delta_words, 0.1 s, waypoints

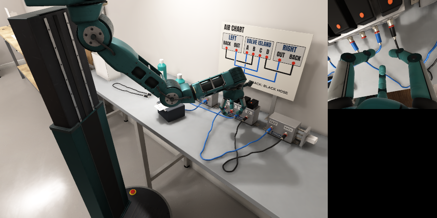R 287 609 874, 9 99 10, -15 11 -98, 42, tips 0 -28 153, 23 13 152, -30 17 154. Base. Camera 1575, -4 55 83, 100 7 0

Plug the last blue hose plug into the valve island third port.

R down 1 away 4 tipaway 0 close 6t500500500i500501500m507496498 B500500500
